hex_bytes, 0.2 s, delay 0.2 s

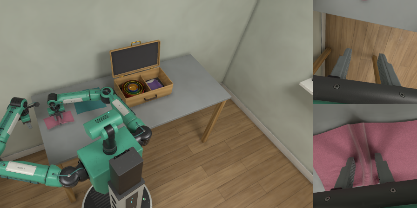R -584 1474 1092, 0 100 0, 86 0 51, 35. L -710 1348 936, 0 100 0, 50 0 -87, 47. Base. Camera 2293, 8 75 66, 99 -11 0

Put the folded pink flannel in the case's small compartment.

8088028007FD7F8803BBA80080080080080080093A800800800
